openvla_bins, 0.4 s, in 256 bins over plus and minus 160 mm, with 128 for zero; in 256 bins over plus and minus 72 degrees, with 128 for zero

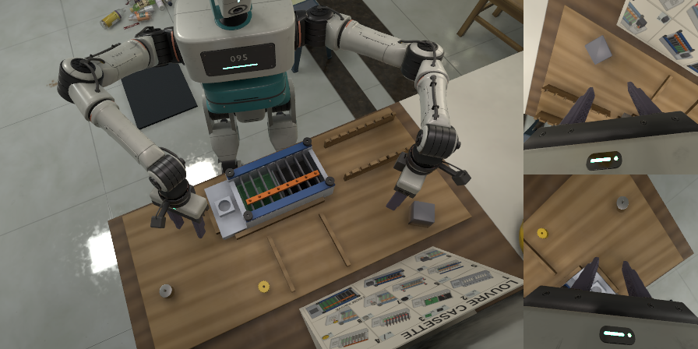R -192 144 925, 1 57 82, -91 -33 24, 56. L 364 46 918, 6 44 90, -51 79 -35, 80. Base. Camera 1006, -7 -44 -89

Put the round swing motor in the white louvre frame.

88 204 105 119 124 127 112 192 156 135 126 116 103 159 128 128 128
